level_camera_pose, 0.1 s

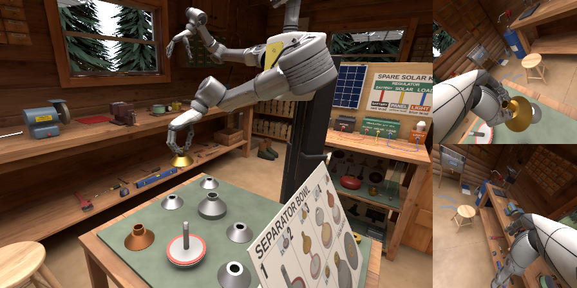R -209 -45 1363, -1 100 0, -99 -1 -12, 104, tips 9 -10 133, 25 112 135, 7 113 135, -11 113 131. L -121 284 748, 0 100 1, 92 0 40, 15, tips 16 -33 134, 25 -65 136, 6 -63 135, -11 -59 131. Base. Camera 525, 1 33 94, 100 -2 0
R448489591499600500401499488104t500500500i500500500m500500500r500500500 L470571437500600501592500540015t500500500i500500500m500500500r500500500 B500500500

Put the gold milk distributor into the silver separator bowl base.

L472574423499600500589500546000t501480494i498514495m500504498r500499500
